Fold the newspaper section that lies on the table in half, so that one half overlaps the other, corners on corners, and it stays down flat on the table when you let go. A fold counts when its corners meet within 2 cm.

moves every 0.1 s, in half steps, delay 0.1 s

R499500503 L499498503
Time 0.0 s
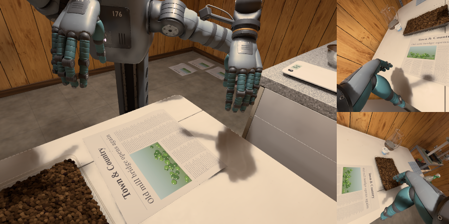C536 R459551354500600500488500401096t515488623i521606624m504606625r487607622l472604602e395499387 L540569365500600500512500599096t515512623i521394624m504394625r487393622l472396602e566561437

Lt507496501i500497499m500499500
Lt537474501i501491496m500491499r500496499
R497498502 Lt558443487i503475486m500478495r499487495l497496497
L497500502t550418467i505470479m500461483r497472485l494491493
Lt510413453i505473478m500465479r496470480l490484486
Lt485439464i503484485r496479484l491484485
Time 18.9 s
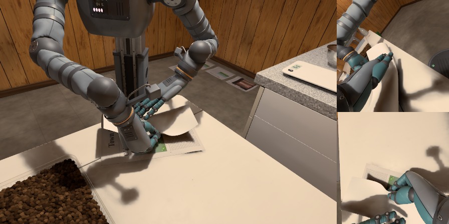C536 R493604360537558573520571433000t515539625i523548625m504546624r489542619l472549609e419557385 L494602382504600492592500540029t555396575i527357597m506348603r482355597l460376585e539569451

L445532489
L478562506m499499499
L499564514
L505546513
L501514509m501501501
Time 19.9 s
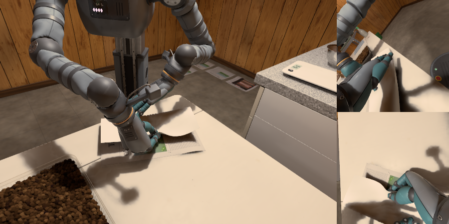C536 R493604360537558573520571433000t515539625i523548625m504546624r489542619l472549609e419557385 L493602383503600492592501540028t555396575i529358599m505348603r483355597l460376585e539569453

L591490525i498499498m500499500e528448548
L593496524m499499499e518452547
L593498524e510458541
L593498524e506466534
L593500524e494486522
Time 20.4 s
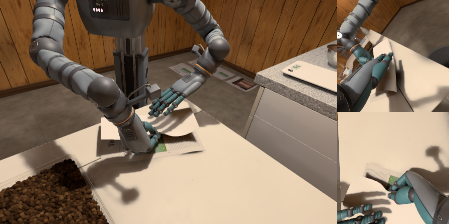C536 R493604360537558573520571433000t515539625i523548625m504546624r489542619l472549609e419557385 L518600390503600492592501540029t555396575i527357597m504347602r483355597l460376585e544557465

L585506522e485504514
L551538519e479512508
L514570515
L500570512
L503548510
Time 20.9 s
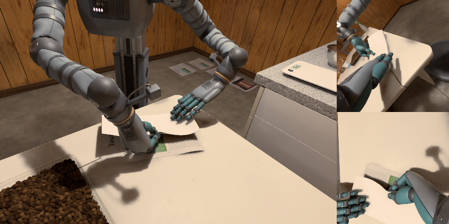C536 R493604360537558573520571433000t515539625i523549625m504547624r488543619l472549609e419556385 L530611394502600491592502540032t555396575i526354593m504345600r483355597l460376585e538559467

L504530507m500501502
Li501505507m501504505
Li501506509m501506508
L502510503504500491500i502507510m501507509
Li502508510m502508510r500502502
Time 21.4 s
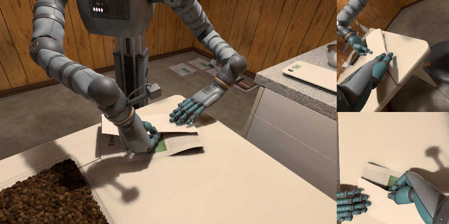C536 R493604360537558573520571433000t515539625i523548625m504547624r488543619l472549609e419556385 L530614395499599489592505540034t555396575i526353592m504342597r482354596l460376585e537560468

Li502508510m502509510r500502503
Li502508509m502509511
Li502508508m502510511
Lm502510511
Li501508508
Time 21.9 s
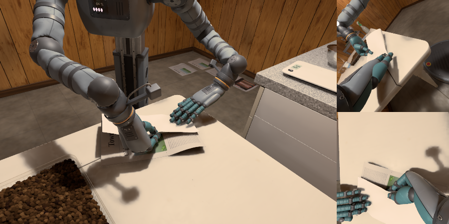C536 R493604360537558573521571433000t515539625i523548625m504547624r488543619l472549609e419556385 L530614395499599489592505540032t555396575i527355594m504344599r483355598l460376585e537560468

Li501509509m502511512
Lm502512512
Lm502513513
R492512502 Li501509509
Li501509509m502513513r500501500
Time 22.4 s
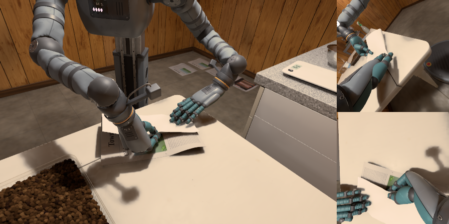C536 R493604360537558573521571433000t515539625i523549625m504547624r488543619l472549609e419556385 L530613394499599489592506540031t555396575i527356595m504345599r482355598l460376585e537560468

Li501509509m502513513
Li501509510m502514514
hold
Lm502514514
L506514506m502515514
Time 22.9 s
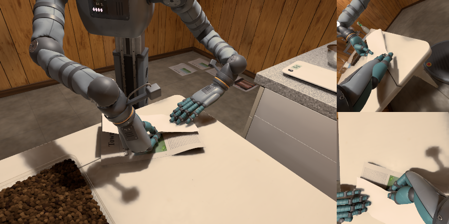C536 R493604360537558573521571433000t515539625i523549625m504547624r488543619l472549609e419556385 L530613394499599489592506540030t555396575i527356597m504345600r482355597l460376585e537560468

Lm502515515
hold
hold
Lm503515515
Lm503516515
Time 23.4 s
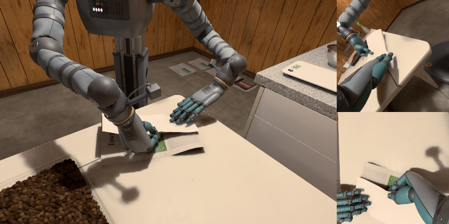C536 R493604360537558573521571433000t515539625i523549625m504547624r488543619l472549609e419556385 L530613394498599489592506540030t555396575i527357597m504346601r482356597l460376585e537560468

hold
Lr500499500
hold
Li501508508m503516515
hold
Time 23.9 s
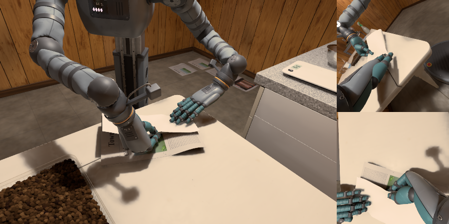C536 R493604360537558573521571433000t515539625i523549625m504547624r488543619l472549609e419556385 L530613394498599488592506540030t555396575i527357597m504346601r482355597l460376585e537560468

Lm503517515
hold
L507514508
L503502505
L500484504i501507507m503517515
L500454504
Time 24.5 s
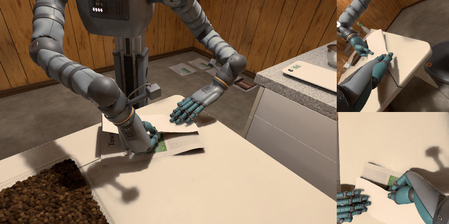C536 R493604360537558573521571433000t515539625i523549625m504547624r488543619l472549609e419556385 L529612394499599489592506540028t555396575i527358599m504348603r482355597l460376585e537560468

L503426501505502492500i501502502m502511510
L516426476506510494500i500497496
L534444447508516498500i499494494m499496497
L546464429507520500500i499494494m498490492
L545478423505522501500i499496496m498489490
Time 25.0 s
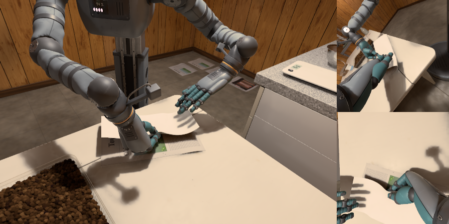C536 R493604360537558573520571433000t515539625i523549625m504547624r489543619l472549609e419556385 L535596387502600494595500532022t555396575i527359599m506359614r482355597l460376585e552554455

L536492416504522500500m499491491
L528502414502522499500m499494493
L520512419499520498500
L514520425497516499500
L509534444497510499500
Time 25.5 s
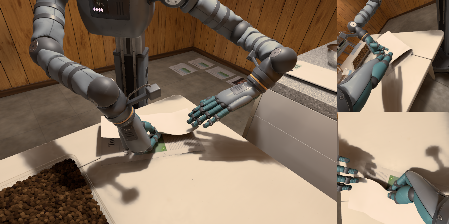C536 R493604360537558573520571433000t515539625i523549625m504546624r489542619l472549609e419557385 L543596366501600497599500514029t555396575i527357597m504347602r482355597l460376585e562548432

L503552473
L496560493
L496554500
L499548503
L506546506
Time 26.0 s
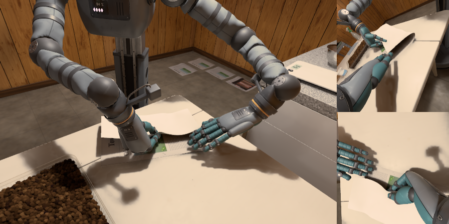C536 R493604360537558573520571433000t515539625i523549625m504546624r489542619l472549609e419557385 L545609358501600496600500510029t555396575i527357597m504347602r482355597l460376585e560551422

R493502504 L508536505
R495488503501502502500e489490490 Lm501504506
R498466501e484476481 Li500504505m501507509r500501501
R503444498500504500500e485462474 Li500505506m501509512
R507444489499502498500e495452473 L500512507i500506507m501510513
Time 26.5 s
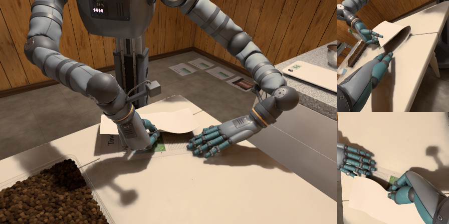C536 R493599360537558572519572433000t516539625i523549625m504548625r487547621l472549609e416552382 L546614358496600495599505510034t555396575i527353592m504341594r483354596l460376585e558554421

R509460472496500498500e513448474 Li500506508m501511514
R510482462496500498500e524454481 Li500506508m501512514r499501500
R509506467497500499500e530470492 L500514507505502488500i500507508m501513515
R504514479497500499500e524486497 Li500506507m501514515r500501500
R500508493 Li500506506m501514515
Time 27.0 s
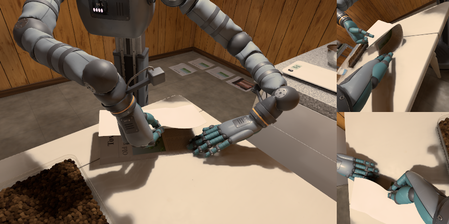C536 R496593352539559571519570431000t515539625i523549625m504548625r487547621l472549609e420542378 L545614358495600495599506509032t555396575i527355595m504342597r482355597l460376585e558554421

Li500507507m501515515
Lm501516516r500500501
Lm502516516
Li501507507m502517517r500499500
Lm502517517
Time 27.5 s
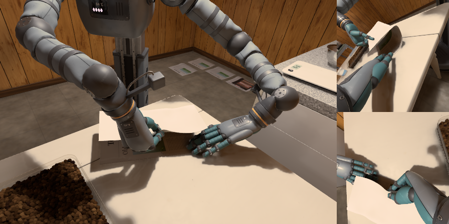C536 R496594351539559570519569431000t515539625i523549625m504548625r487547621l472549609e420542378 L545614358494600494599506509031t555396575i526356596m504344598r482356598l460376585e558554421

Lm502518518
Lm502519518
Lm502519519
Li501506507m502520519
L507518508
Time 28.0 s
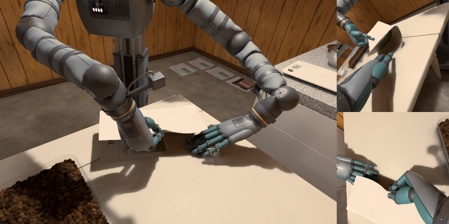C536 R496594351539559570519569431000t515539625i523549625m504548625r487547621l472549609e420542378 L545614358494600494599506509031t555396575i527357596m504344599r482355597l460376585e558554421

Lm502521519
R499500503 Lm502522520
hold
Li500506506m502522520
Lm502523520
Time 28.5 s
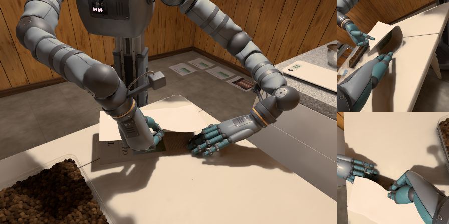C536 R496594351539559570519569431000t515539625i523549625m504548625r487547621l472549609e420542378 L545614358494600494599507509030t555396575i527357597m504345600r482355597l460376585e558554420

hold
Lm502524520
Lm502524520
Li499504505m502524520
Lm502524520
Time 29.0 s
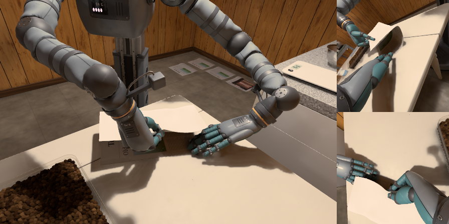C536 R496594351539559570519569431000t515539625i523549625m504548625r487547621l472549609e420542378 L545613358493600494599507509029t555396575i527358598m504346601r482355597l460376585e558554420

Li499504504
Li499504503m502524521
Li499503503
Li499503503
Lm502525521
